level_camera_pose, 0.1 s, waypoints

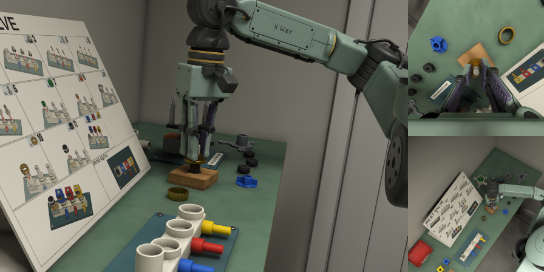R 7 195 785, 0 100 0, -84 0 -54, 19. Base. Camera 261, 2 21 98, 99 -10 0
R502549446500600500416500446019 B500500500

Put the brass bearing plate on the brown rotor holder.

R502549446500600500416500446012
